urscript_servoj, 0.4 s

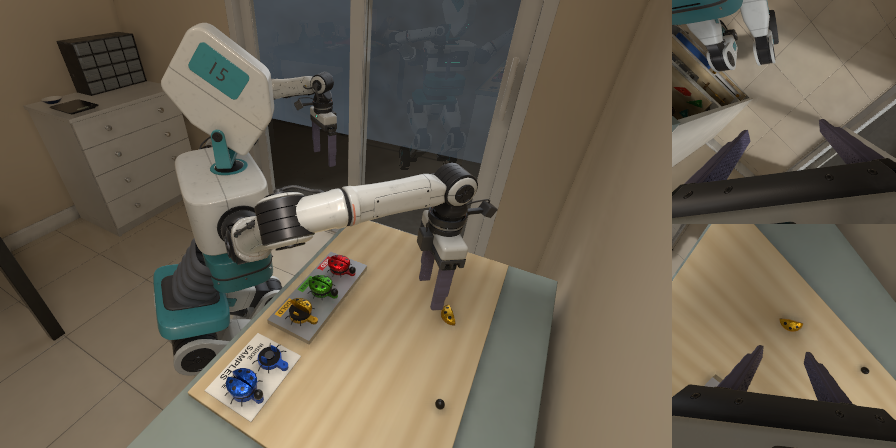R joints -3 131 -1 81 -49 93 12, 373 -530 94, -1 1 -100, -34 -94 0, 76. L joints 126 40 -99 93 -62 103 -126, 440 201 89, 0 0 -100, 0 100 0, 128. Torso joints 104. Base. Camera -49 -956 672, 34 74 -58, 91 -42 -1
servoj([-0.0553, 2.2854, -0.0225, 1.4082, -0.8475, 1.6181, 0.2070]) # right
rq_move(104) # right
servoj([2.2025, 0.6968, -1.7359, 1.6234, -1.0764, 1.7893, -2.2006]) # left
rq_move(0) # left
set_torso([0.104])
set_base([0.000, 0.000, 0.0000])

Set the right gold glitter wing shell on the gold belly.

servoj([-0.2735, 2.3035, 0.0343, 1.2436, -0.8145, 1.5469, 0.2666]) # right
servoj([2.2017, 0.6971, -1.7358, 1.6221, -1.0752, 1.7898, -2.2016]) # left
set_base([0.000, 0.000, -0.0004])
